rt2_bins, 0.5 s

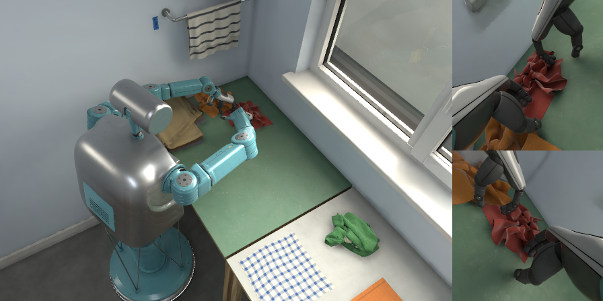R 682 -53 818, 1 1 -100, 98 19 2, 39, tips 15 20 124, 21 74 125, 4 74 125. L 714 94 820, 1 -1 -100, -82 57 -2, 39, tips 15 -20 125, 21 -74 125, 4 -74 125. Base. Camera -369 -777 2218, 49 39 -78, 65 -76 3

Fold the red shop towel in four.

0 130 128 125 128 128 128 149 128 128 128 128 128 128 128 128 128 128 128 124 128 128 128 151 128 128 128 128 128 128 128 128 128 128 128 128
